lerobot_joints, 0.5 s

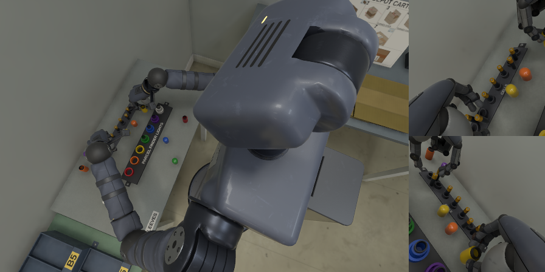R joints 19 22 -29 102 24 -70 7, 533 -122 948, 1 0 -100, 90 44 1, 16, tips 15 31 124, 24 62 125, 6 61 125, -9 41 57, -21 40 52. L joints 28 21 -39 96 24 -68 16, 558 87 949, 0 0 -100, -91 42 0, 35, tips 15 -21 124, 24 -72 125, 6 -72 125, -10 -40 66, -22 -39 59. Torso joints 855. Base. Camera 96 153 1777, 14 -31 -94, -90 -44 0
{"right_j1.pos": 18.7, "right_j2.pos": 21.6, "right_j3.pos": -29.1, "right_j4.pos": 102.3, "right_j5.pos": 24.3, "right_j6.pos": -70.0, "right_j7.pos": 6.9, "right_grip.pos": 16, "right_thumb_x.pos": 15.0, "right_thumb_y.pos": 30.6, "right_thumb_z.pos": 123.8, "right_index_x.pos": 24.2, "right_index_y.pos": 61.7, "right_index_z.pos": 125.3, "right_middle_x.pos": 5.6, "right_middle_y.pos": 60.9, "right_middle_z.pos": 125.2, "right_ring_x.pos": -9.5, "right_ring_y.pos": 41.0, "right_ring_z.pos": 57.1, "right_little_x.pos": -21.3, "right_little_y.pos": 40.2, "right_little_z.pos": 51.8, "left_j1.pos": 27.7, "left_j2.pos": 21.1, "left_j3.pos": -39.3, "left_j4.pos": 95.6, "left_j5.pos": 24.4, "left_j6.pos": -68.0, "left_j7.pos": 15.9, "left_grip.pos": 37, "left_thumb_x.pos": 14.9, "left_thumb_y.pos": -21.4, "left_thumb_z.pos": 124.1, "left_index_x.pos": 24.0, "left_index_y.pos": -71.8, "left_index_z.pos": 125.2, "left_middle_x.pos": 6.5, "left_middle_y.pos": -72.0, "left_middle_z.pos": 124.9, "left_ring_x.pos": -9.7, "left_ring_y.pos": -40.0, "left_ring_z.pos": 65.8, "left_little_x.pos": -21.6, "left_little_y.pos": -39.3, "left_little_z.pos": 59.2, "t1.pos": 855.5, "forward.pos": 0.0, "left.pos": 0.0, "turn_left.pos": 0.0}

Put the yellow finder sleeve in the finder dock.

{"right_j1.pos": 20.5, "right_j2.pos": 11.6, "right_j3.pos": -40.4, "right_j4.pos": 105.7, "right_j5.pos": 15.5, "right_j6.pos": -76.5, "right_j7.pos": 12.6, "right_grip.pos": 1, "right_thumb_x.pos": 18.0, "right_thumb_y.pos": 54.8, "right_thumb_z.pos": 114.8, "right_index_x.pos": 21.2, "right_index_y.pos": 48.6, "right_index_z.pos": 120.6, "right_middle_x.pos": 5.7, "right_middle_y.pos": 50.0, "right_middle_z.pos": 119.6, "right_ring_x.pos": -10.2, "right_ring_y.pos": 43.1, "right_ring_z.pos": 55.6, "right_little_x.pos": -21.1, "right_little_y.pos": 40.7, "right_little_z.pos": 51.2, "left_j1.pos": 31.8, "left_j2.pos": 27.0, "left_j3.pos": -33.8, "left_j4.pos": 84.4, "left_j5.pos": 34.5, "left_j6.pos": -61.6, "left_j7.pos": 6.6, "left_grip.pos": 37, "left_thumb_x.pos": 15.0, "left_thumb_y.pos": -21.3, "left_thumb_z.pos": 124.1, "left_index_x.pos": 24.3, "left_index_y.pos": -71.8, "left_index_z.pos": 125.2, "left_middle_x.pos": 6.4, "left_middle_y.pos": -71.9, "left_middle_z.pos": 124.9, "left_ring_x.pos": -9.8, "left_ring_y.pos": -40.0, "left_ring_z.pos": 66.0, "left_little_x.pos": -21.4, "left_little_y.pos": -39.3, "left_little_z.pos": 59.3, "t1.pos": 855.6, "forward.pos": 0.0, "left.pos": 0.0, "turn_left.pos": 0.0}
